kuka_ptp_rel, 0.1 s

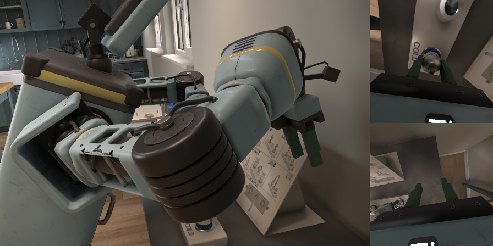R joints 143 69 -95 116 93 -96 45, 464 -359 316, 29 -7 -95, 1 -100 8, 48. L joints 117 -7 -106 100 -91 74 20, 326 -109 68, 0 0 -100, 100 4 0, 41. Torso joints 425. Base. Camera 117 -865 570, 22 93 -29, 97 -25 -7

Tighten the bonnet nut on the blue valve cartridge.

L: PTP_REL {A1 -0.26, A2 0.10, A3 0.19, A4 -0.42, A5 0.29, A6 0.00, A7 -12.44}
L: GRIP(30.1)
